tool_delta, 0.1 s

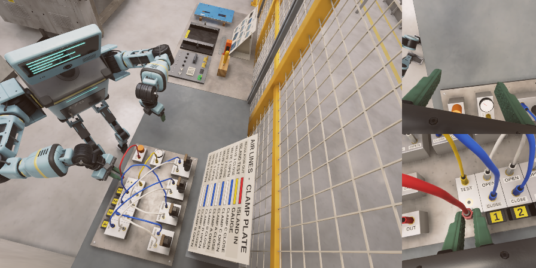R -284 940 307, 55 82 -13, -21 -2 -98, 15. L -144 841 610, 9 98 16, 85 0 -52, 86. Base. Camera 1062, 10 85 52, 99 -11 0

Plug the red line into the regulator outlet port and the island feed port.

R505499517500500500485 L518506498489516543505
